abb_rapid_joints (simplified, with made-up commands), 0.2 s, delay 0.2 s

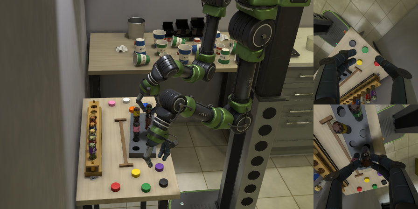R joints -46 1 120 -34 -97 -131, 398 16 1057, 0 0 -100, -96 26 0, 21, tips 0 -20 145, 12 19 147, -12 19 146. L joints 20 -8 131 -12 -86 -165, 412 365 1070, -1 -1 -100, 78 62 -1, 44, tips 0 31 145, 12 -30 147, -12 -30 147. Torso joints 772. Base. Camera 591 1386 1984, -14 -83 -54, -99 13 4
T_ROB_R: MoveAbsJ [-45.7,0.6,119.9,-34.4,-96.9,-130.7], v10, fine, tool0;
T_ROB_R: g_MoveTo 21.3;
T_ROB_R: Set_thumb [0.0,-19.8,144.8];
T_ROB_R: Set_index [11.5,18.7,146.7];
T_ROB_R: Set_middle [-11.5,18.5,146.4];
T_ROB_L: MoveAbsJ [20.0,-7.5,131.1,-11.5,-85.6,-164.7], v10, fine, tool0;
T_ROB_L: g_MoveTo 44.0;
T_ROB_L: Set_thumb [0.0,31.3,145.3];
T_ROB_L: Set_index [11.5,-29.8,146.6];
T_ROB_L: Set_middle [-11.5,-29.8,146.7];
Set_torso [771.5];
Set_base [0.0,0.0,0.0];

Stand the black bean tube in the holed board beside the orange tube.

T_ROB_R: MoveAbsJ [-36.8,12.1,120.9,-30.5,-103.4,-144.9], v300, fine, tool0;
T_ROB_R: g_MoveTo 6.4;
T_ROB_R: Set_thumb [0.0,-9.5,140.9];
T_ROB_R: Set_index [11.5,10.4,144.1];
T_ROB_R: Set_middle [-11.5,9.6,144.1];
T_ROB_L: g_MoveTo 44.2;
T_ROB_L: Set_thumb [0.0,31.3,144.9];
T_ROB_L: Set_index [11.5,-30.3,146.1];
T_ROB_L: Set_middle [-11.5,-29.9,146.6];
